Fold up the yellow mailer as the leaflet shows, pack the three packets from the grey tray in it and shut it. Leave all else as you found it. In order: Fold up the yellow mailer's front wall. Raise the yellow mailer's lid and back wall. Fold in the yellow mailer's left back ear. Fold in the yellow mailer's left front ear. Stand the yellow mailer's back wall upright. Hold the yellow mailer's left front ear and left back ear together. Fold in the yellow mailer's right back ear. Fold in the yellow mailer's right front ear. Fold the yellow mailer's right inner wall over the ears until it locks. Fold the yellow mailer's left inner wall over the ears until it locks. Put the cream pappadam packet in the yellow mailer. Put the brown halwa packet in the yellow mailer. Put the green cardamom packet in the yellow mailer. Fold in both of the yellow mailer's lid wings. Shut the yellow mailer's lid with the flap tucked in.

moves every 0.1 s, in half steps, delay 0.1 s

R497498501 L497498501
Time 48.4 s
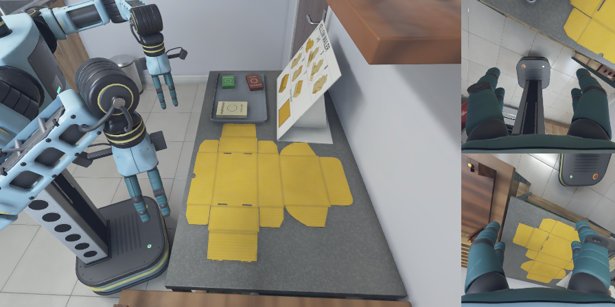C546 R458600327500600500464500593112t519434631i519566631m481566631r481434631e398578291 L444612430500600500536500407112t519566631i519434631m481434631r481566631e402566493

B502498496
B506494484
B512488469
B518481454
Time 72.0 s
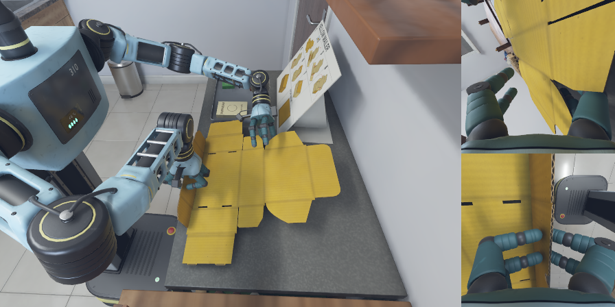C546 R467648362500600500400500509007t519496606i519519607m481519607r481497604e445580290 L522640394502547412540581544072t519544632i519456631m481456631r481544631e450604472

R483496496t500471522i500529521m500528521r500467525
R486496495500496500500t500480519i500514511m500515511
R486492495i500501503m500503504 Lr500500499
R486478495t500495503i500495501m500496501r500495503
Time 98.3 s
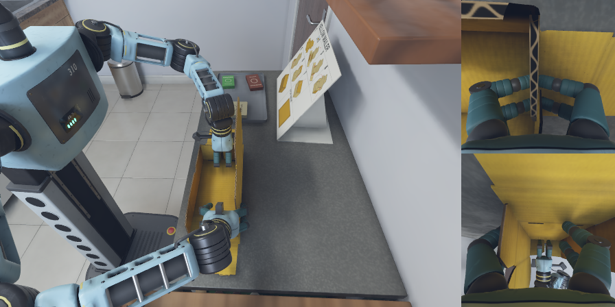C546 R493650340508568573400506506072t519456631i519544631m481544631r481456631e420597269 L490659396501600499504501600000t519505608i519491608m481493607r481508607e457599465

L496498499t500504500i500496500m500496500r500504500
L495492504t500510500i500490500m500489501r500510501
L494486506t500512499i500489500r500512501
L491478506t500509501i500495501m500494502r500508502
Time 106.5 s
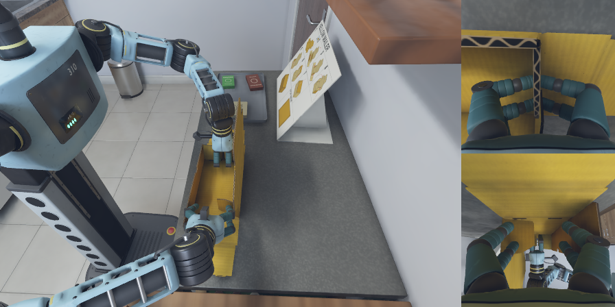C546 R484646335506564576400500508072t519456631i519544631m481544631r481458632e413594264 L490658395501600499507501600000t518506607i519493607m481496605r481508605e457599464

R480492397
R457490425
R436494462
R447502515
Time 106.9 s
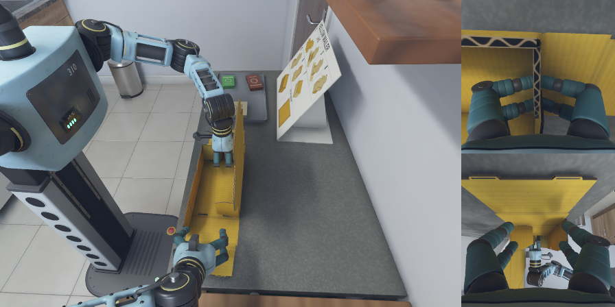C546 R478645319506564576400501508072t519456631i519544631m481544631r481457632e405590260 L490658395501600499507501600000t518506607i519493607m481496605r481508605e457599464

R475508551
R511508551
R533504534
R543502519
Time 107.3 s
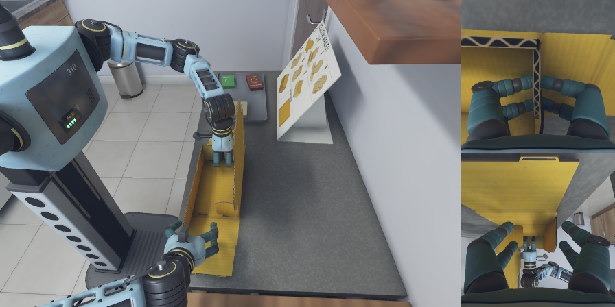C546 R475646325506564576400500507072t519456631i519544631m481544631r481457632e402590259 L490658395501600499507501600000t518506607i519493607m481496605r481508605e457599464

R545500516
R541502525
R538500537
R525500556
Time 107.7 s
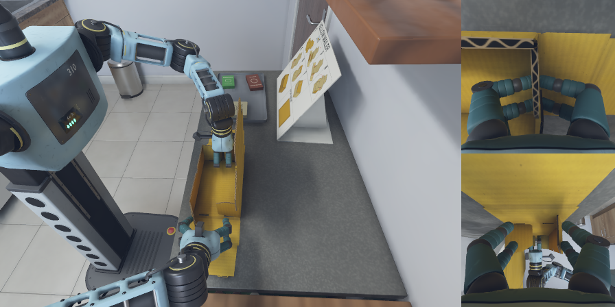C546 R483646329505564577400500507072t519456631i519544631m481546631r481457632e409593262 L490658395501600500507500600000t518506607i519493607m481496605r481508605e457599464

R512500568m500497500e530506516
R500500572
R494498566
R493500560m500497501
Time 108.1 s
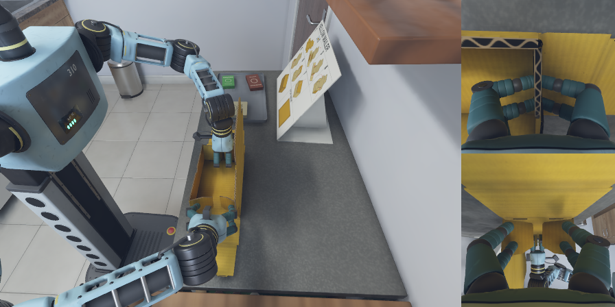C546 R485646339505564576400500507072t519456631i519544631m481544631r481457631e414595265 L490658395501600500507500600000t518506607i519493607m481496605r481508605e457599464

R495500547
R498500518m500501500r500498499
R498500492m500503500
R497500472m500504500r500497499
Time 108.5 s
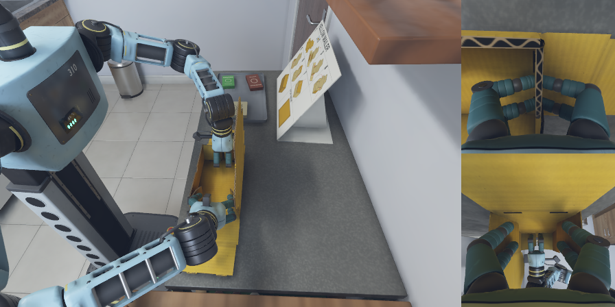C546 R485646345506564576400500507072t519456631i519544631m481540631r481458631e416596266 L490658395501600499507501600000t518506607i519493607m481495605r481508605e457599464

R499498463m500505500
R500498461m500506500r500497500
R501498460
R500492454m500505500r500497500 L498512503
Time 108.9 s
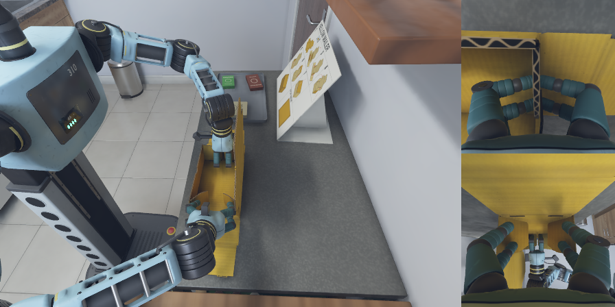C546 R484646339506564576400500507072t519456631i519544631m481543631r481456631e414595265 L490658395501600499507500600000t518506607i519493607m481495605r481508605e457599464

R500486450
R499488463m500500499r500500501
Rr500501500
R499498497m500498500r500502500
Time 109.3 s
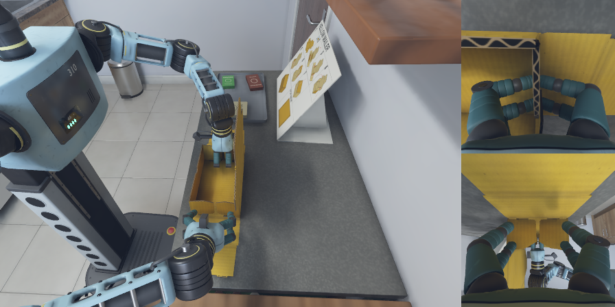C546 R484644331506564576400500507072t519456631i519544631m481546631r481454631e411593263 L490658395501600500507500600000t518506607i519493607m481495605r481508605e457599464

hold
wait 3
R502502504
hold
hold
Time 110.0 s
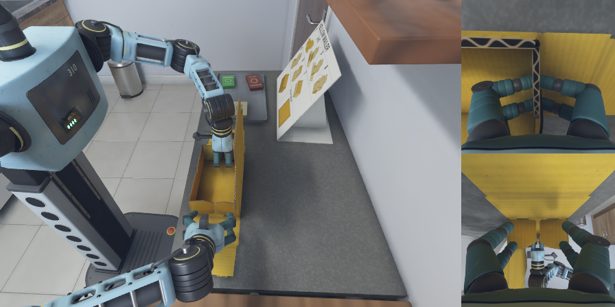C546 R484644331506564576400500507072t519456631i519544631m481544631r481456631e411593262 L490658395501600500507500600000t518506607i519493607m481495605r481508605e457599464

hold
R495490482496488485500
R491478460493474471500
R485468439489460456500 L498506503
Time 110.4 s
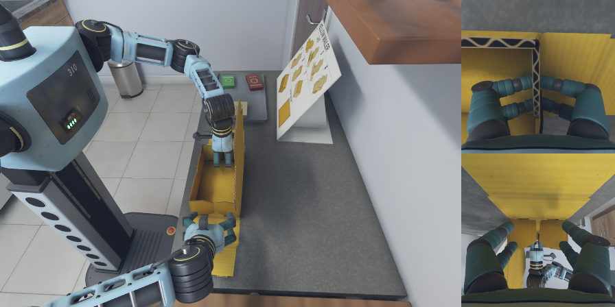C546 R484644329506565576400505504072t519456631i519544631m481544631r481456631e411593262 L490658395501600499507500600000t518506607i519493607m481495605r481508605e457599464

R481464427486452449500 L498502503499500502500
R480464422486448445500 L497500501486500503500
R480468422486446445500 L497502501473500504500
R481478424489444444500 L497504501462500503500
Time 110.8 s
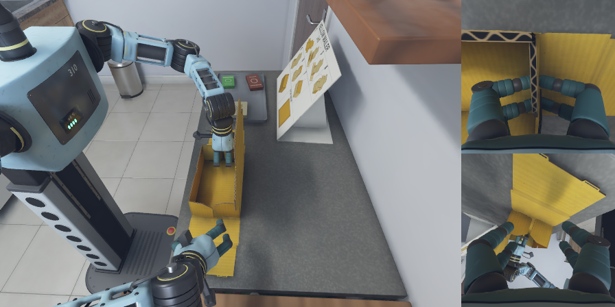C546 R481638316506569572410534474072t519456631i519544631m481544631r481456631e405589259 L490658394500600495507505600000t518506607i519493607m481495606r481508606e456599465

R482488430491444446500 L497504501457500503500i500514489m500512490
R483500433494444445500 L498502499454500503500
R483506436496442445500 L498500499453500502500
R483512436496442445500 L498498499454500503500
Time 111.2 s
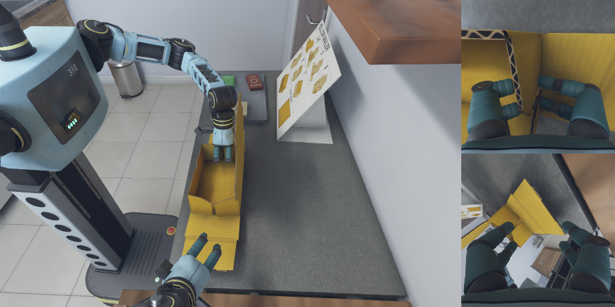C546 R478636303506571570440558445072t519456631i519544631m481544631r481456631e400586257 L490658393498596471507529595000t519506607i519492608m481495607r481508606e451601473

R484514438498444446500 L498496499457500503500
R485512447498452453500 L498494499462500503500
R487510458497462462500 L498494499466498501500
R491504477498478477500 L498496499476498500500
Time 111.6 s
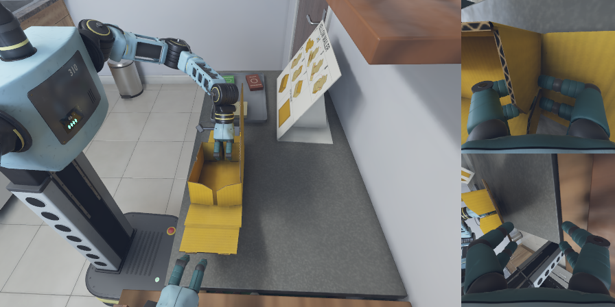C546 R475638292505571571481570431072t519456631i519544631m481544631r481456631e397585257 L490656392496586449507551586000t519506607i519492609m481494607r481508607e445603480

R494502491 L497498501484500502500
R498500499499496497500 L498502499490500501500t500492494i500515486m500513487
hold
hold
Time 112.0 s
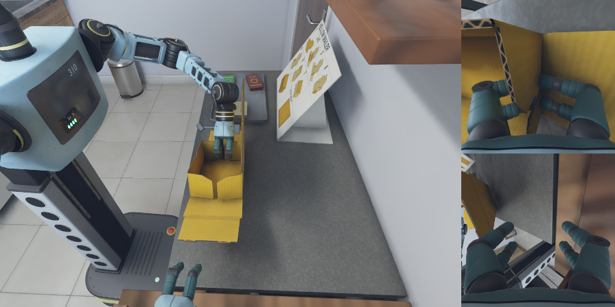C546 R474639290505571571491571430072t519456631i519544631m481544631r481456631e396585256 L490655392496582443506557582000t519506608i519492609m481494607r481508607e443604482

hold
R499506519
R501512537
R502516554
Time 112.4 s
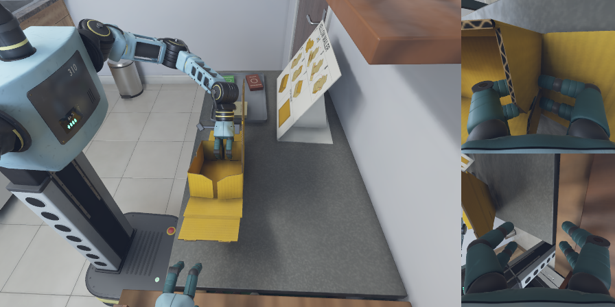C546 R475639292505571570492571430072t519456631i519544631m481544631r481456631e397585257 L490655392496582443506557582000t519506608i519492609m481494607r481508607e443604482

R503512560
R501508559
R501504552 L497506501497500501500
R502500540 L497508501507500500500
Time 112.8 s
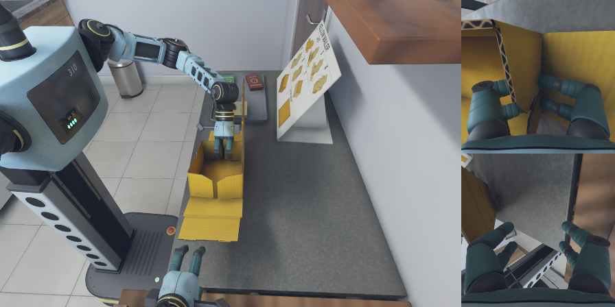C546 R475642302505571570492570430072t519456631i519544631m481544631r481456631e398587257 L490655392496582443506557582000t519506608i519492609m481494607r481508607e443604482

R501498527 L497510501517500500500
R499496519 L498510503530500498500e528484476
R499496516 L498510503541500496500t500492495
R498494513 L499508504548500496500
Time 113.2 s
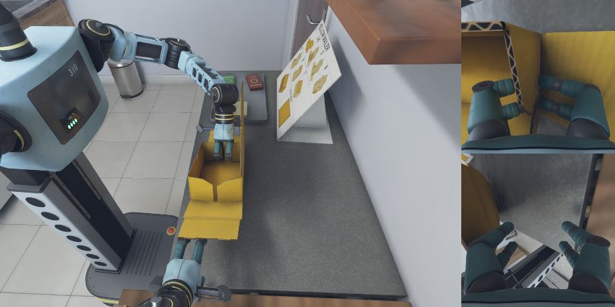C546 R476642306505571570491571430072t519456631i519544631m481544631r481456631e398587257 L490657393496589455506546589000t519506607i519493608m481495607r481508607e445603480

R499494512 L499506504551500496500
L499506504551500496500
L498504503551500496500
L497504505553500497500
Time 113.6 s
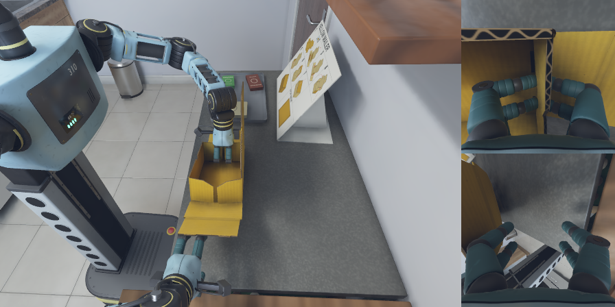C546 R476641308505571570492571430072t519456631i519544631m481544631r481456631e399587257 L490658394499599483508517598000t519506608i519493607m481495606r481508607e453600472

L498504506553498497500
L498504506550498497500
L497506508546500497500t500491493i500514489m500512490
R498498503 L497508508540500498500
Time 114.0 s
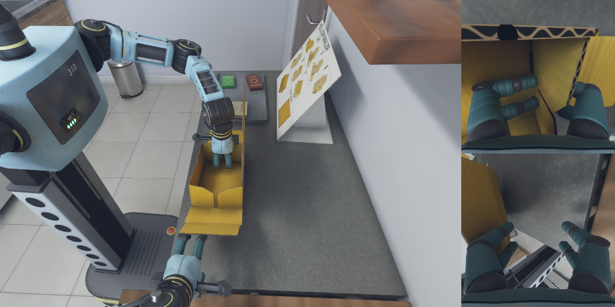C546 R476641308505571571492571430072t519456631i519544631m481544631r481457631e399587257 L490657395501599512507488599000t519507610i519493607m481495606r481509608e459597460

L499510509536500497500t500490492r500486488
Rr500499501 L499512509530500498500
L499514509523500498500
Rr500498500 L497514508516500498500t500488490i500513491m500512491r500485486
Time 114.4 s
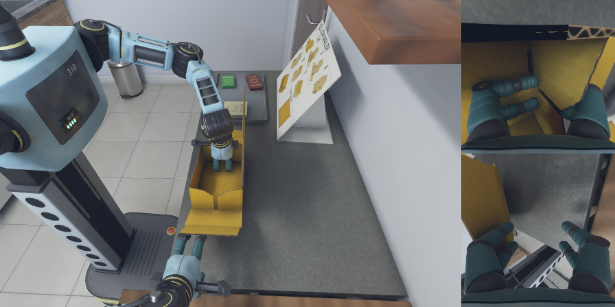C546 R476641308505571571492571430072t519456631i519544631m481544631r481457631e399587257 L490657396502595531507469595000t519508611i519493607m481495605r481510609e461596451

hold
Li500513491m500511493r500485488
hold
Rr500497500
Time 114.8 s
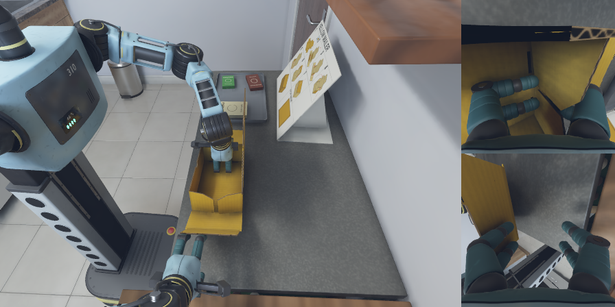C546 R476641308505571571492571430072t519456631i519544631m481544631r481457632e399587257 L490657396503594534507466594000t519508610i519493606m481495605r481510609e462596449

Rr500496499 Lt500489491i500512492m500510494r500486489
L499516509510500499500t500491492i500510494m500508496r500488491
L499518509517500500500t500492494i500508496m500506498r500490493
L499518509520500499500t500493495i500507497m500505499r500491494
L499520509519498501500i500506498r500492495
L498520511514500500500t500494495m500504500r500493495
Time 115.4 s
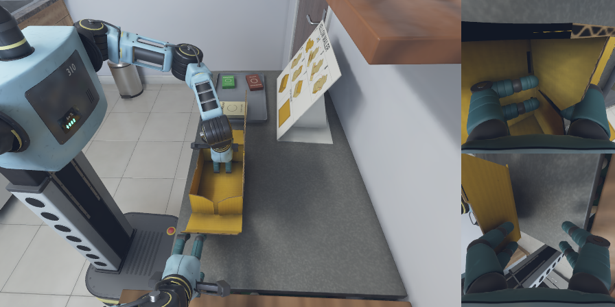C546 R476641308505571571492571430072t519456631i519544631m481544631r481457631e399587257 L490657396504592539507461592000t519509610i519493606m481495605r481510609e462596446

Rr500495500 L498520511512500501500i500505499
Lt500494496m500502501r500493496
Rr500494500 Li500504500
Lm500502502r500493496
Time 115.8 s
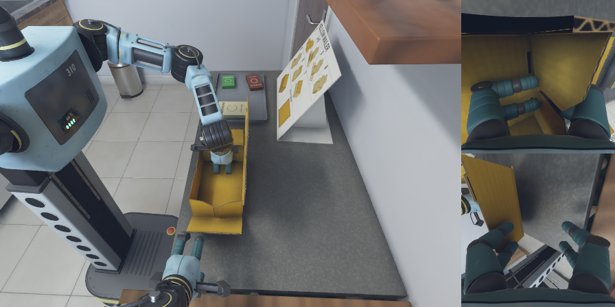C546 R476641308505571571492571430072t519456631i519544631m481544631r481457631e399587257 L490657396503590543507457590000t519509610i519493605m481495604r481511610e462596444

hold
Lt500494497
hold
R507496512504500501500r500495499 L498518511507500500500t500492495i500506499m500504500r500490493
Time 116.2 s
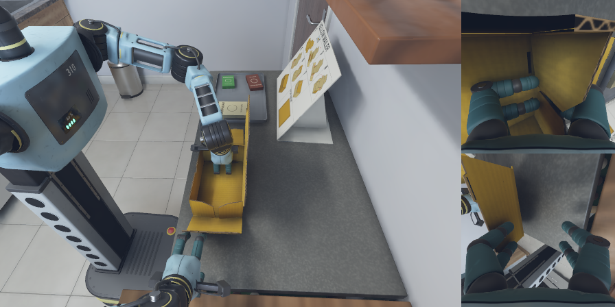C546 R476641308505571571492571430072t519456631i519544631m481544631r481456631e399587257 L490657396503590543507457590000t519509610i519493605m481495604r481511610e462596443

R515494527513496499500 L498516511513500499500t500489492i500511495m500509496r500486489
R521492551523494498500e531518511 L498512511513500499500t500488490i500513493m500510494r500484487
R517492572530496498500 L499510509i500513492
R510492586530498498500r500499500 Lm500511494
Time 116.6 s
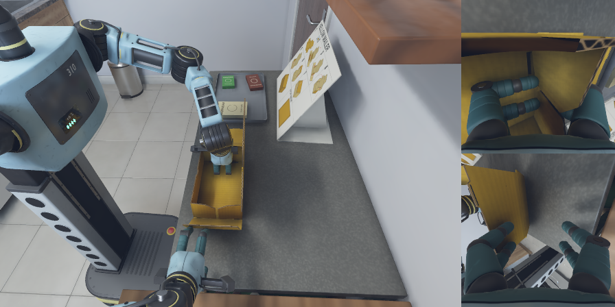C546 R478640312504566575493575434072t519456631i519544631m481544631r481453631e402589258 L490658396504589545506454589000t519508610i519493606m481495605r481511610e462596442

R502494598527500499500
R502494598520500499500r500500501
R503494589r500501501
R501494578496500499500r500502501
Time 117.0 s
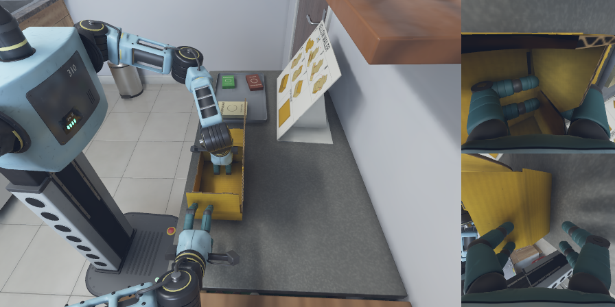C546 R479639327504552585495585448072t519456631i519544631m481544631r481452631e406594261 L490658396504589546506454589000t519508610i519493606m481495605r481510610e462596442

R500494568480502501500r500502500
R500494553473502501500r500502500
R501496534t500500501
hold
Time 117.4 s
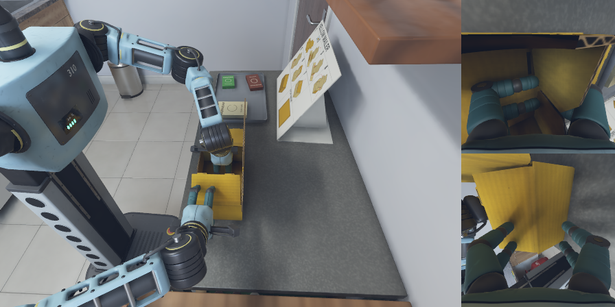C546 R480638339504558581494581442072t519456630i519544631m481544631r481455631e410594262 L490658396504589546506454589000t519508610i519493606m481495605r481511610e462596442

hold
hold
R500504514476500500500
R499508523452500504500
